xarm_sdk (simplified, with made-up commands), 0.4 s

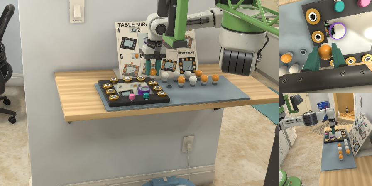R 791 129 111, 0 0 -100, 0 100 0, 33. Base. Camera -710 668 730, 87 -28 -41, -28 -96 5
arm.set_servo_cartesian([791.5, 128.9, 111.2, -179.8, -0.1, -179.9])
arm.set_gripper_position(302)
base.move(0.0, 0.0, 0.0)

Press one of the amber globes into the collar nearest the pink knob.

arm.set_servo_cartesian([755.2, 217.0, 111.6, -180.0, -0.2, -179.9])
arm.set_gripper_position(0)
base.move(0.0, 0.1, 0.0)
